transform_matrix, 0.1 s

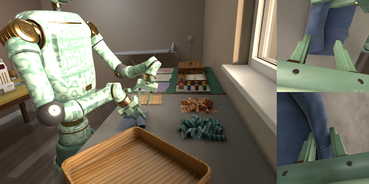R 424 -2 26, 48 32 -82, 84 10 53, 26. L 416 77 81, -27 -29 -92, -94 -11 31, 45. Base. Camera 670 -792 454, -28 90 -33, 96 27 -8
right matrix: -0.250 0.842 0.479 0.424 0.943 0.101 0.316 -0.002 0.218 0.531 -0.819 0.026; gripper: 0.026
left matrix: 0.192 -0.945 -0.266 0.416 -0.952 -0.113 -0.285 0.077 0.239 0.308 -0.921 0.081; gripper: 0.045
base: 0.000 0.000 0.000

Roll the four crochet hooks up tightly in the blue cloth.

right matrix: -0.277 0.782 0.558 0.421 0.938 0.095 0.333 -0.002 0.207 0.616 -0.760 0.027; gripper: 0.025
left matrix: 0.228 -0.897 -0.379 0.421 -0.946 -0.111 -0.306 0.072 0.232 0.429 -0.873 0.078; gripper: 0.048
